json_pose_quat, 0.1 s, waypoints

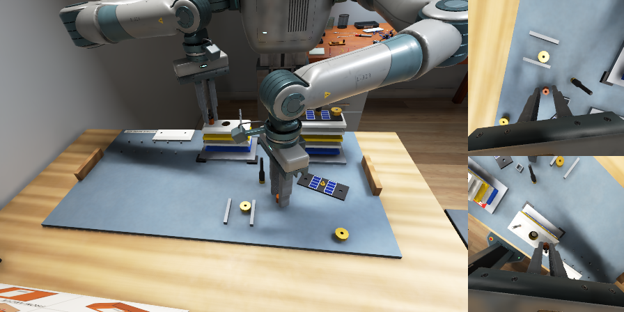R 471 -205 992, 0 0 -100, 50 -86 0, 15. L 663 -4 892, 1 1 -100, -90 -44 -1, 31. Base. Camera 1049 -15 1344, -75 -17 -64, -15 98 -9
{"right": {"position": [0.471, -0.205, 0.992], "rotation": [0.000, -0.966, -0.260, -0.002], "gripper": 0.015}, "left": {"position": [0.663, -0.004, 0.892], "rotation": [0.004, -0.850, 0.527, -0.001], "gripper": 0.031}, "base": [0.000, 0.000, 0.000]}

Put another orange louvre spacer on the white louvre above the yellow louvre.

{"right": {"position": [0.472, -0.205, 0.992], "rotation": [-0.003, -0.964, -0.265, -0.002], "gripper": 0.028}, "left": {"rotation": [0.000, -0.848, 0.531, -0.003], "gripper": 0.009}}
